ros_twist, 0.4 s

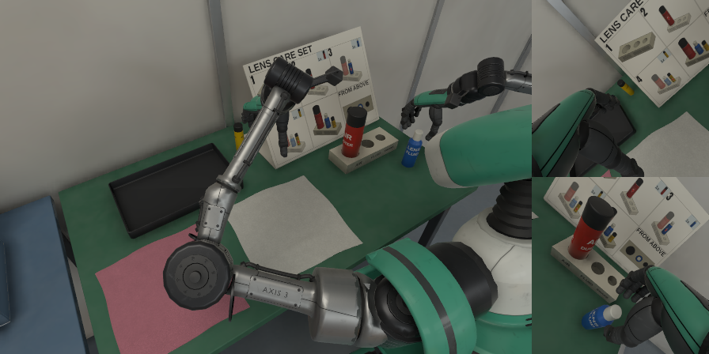R 489 -185 121, 0 0 -100, 96 27 0, 53, tips 15 12 125, 21 80 125, 4 80 126, -12 80 122, -27 82 109. L 521 227 221, 0 0 -100, -100 0 0, 96, tips 15 12 123, 21 -106 124, 4 -106 125, -13 -107 122, -28 -104 102. Base. Camera -33 470 707, 65 -26 -71, -40 -92 -3

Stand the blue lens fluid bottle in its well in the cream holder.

right_twist: {linear: {x: 0.001, y: -0.002, z: -0.108}, angular: {x: 0.00, y: 0.00, z: 0.00}}
right_gripper: {position: 0.046}
right_thumb: {thumb_x: 0.000, thumb_y: 0.013, thumb_z: 0.000}
right_index: {index_x: 0.000, index_y: -0.008, index_z: 0.000}
right_middle: {middle_x: 0.000, middle_y: -0.004, middle_z: 0.000}
right_ring: {ring_x: 0.000, ring_y: 0.000, ring_z: 0.000}
right_little: {little_x: 0.000, little_y: 0.000, little_z: 0.000}
left_twist: {linear: {x: 0.000, y: 0.000, z: 0.000}, angular: {x: 0.00, y: 0.00, z: 0.00}}
left_gripper: {position: 0.096}
left_thumb: {thumb_x: 0.000, thumb_y: 0.000, thumb_z: 0.000}
left_index: {index_x: 0.000, index_y: 0.000, index_z: 0.000}
left_middle: {middle_x: 0.000, middle_y: 0.000, middle_z: 0.000}
left_ring: {ring_x: 0.000, ring_y: 0.000, ring_z: 0.000}
left_little: {little_x: 0.000, little_y: 0.000, little_z: 0.000}
cmd_vel: {linear: {x: 0.000, y: 0.000}, angular: {z: 0.000}}
